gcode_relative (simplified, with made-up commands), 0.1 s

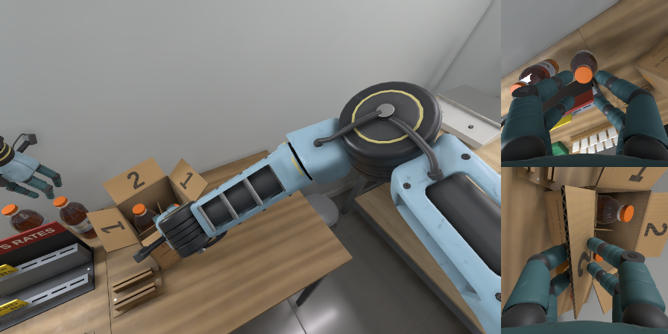R 390 194 242, 42 41 -81, 58 56 59, 4, tips 18 -9 131, 19 11 132, -19 11 131, -19 -10 131. L 492 556 260, 11 0 -99, -6 -100 0, 26, tips 19 21 131, 19 -21 131, -19 -21 131, -19 21 131. Base. Head 0 48. Camera 133 4 750, 67 0 -74, 0 -100 0

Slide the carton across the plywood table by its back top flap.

T1 G91 G1 X0.0 Y0.0 Z0.0 A0.0 B0.0 C0.0 S0.0
T1 M100 (index) 0.0 2.5 -0.3
T1 M100 (middle) 0.0 2.5 -0.3
T1 M100 (ring) 0.0 1.3 0.0
